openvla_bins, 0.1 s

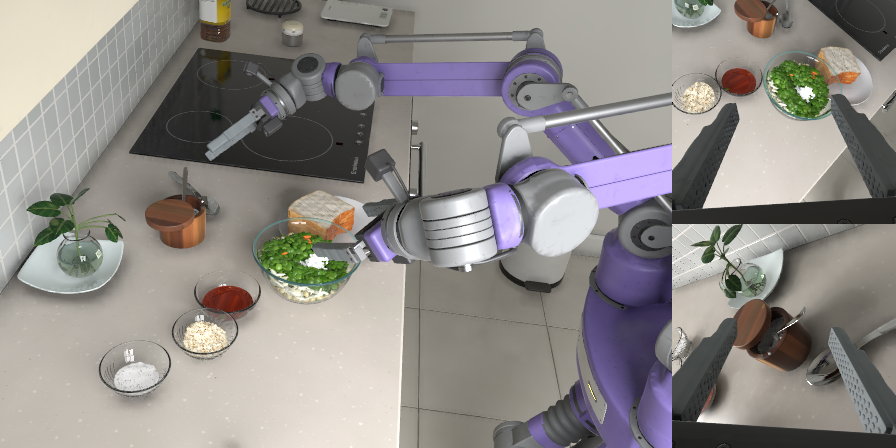R -229 -139 1361, -76 61 -21, -21 8 97, 80. L 15 7 948, -46 2 89, 72 -57 38, 80. Camera 833, 9 -81 -58

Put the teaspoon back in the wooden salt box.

135 120 125 141 126 126 253 128 128 128 128 128 128 255
